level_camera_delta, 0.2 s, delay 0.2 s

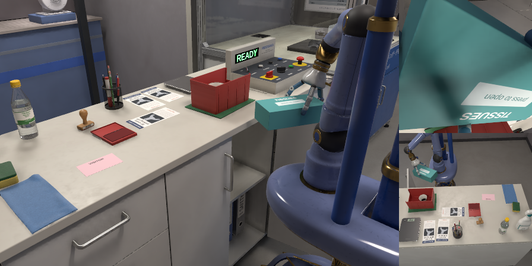R 381 504 1203, -35 93 -10, -89 -36 -27, 133, tips 0 -77 148, 64 36 148, -63 35 148. Camera 1476, -1 45 89, 100 2 0

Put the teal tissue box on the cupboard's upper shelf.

R500509500500500500485t500514503i479491504m521491503
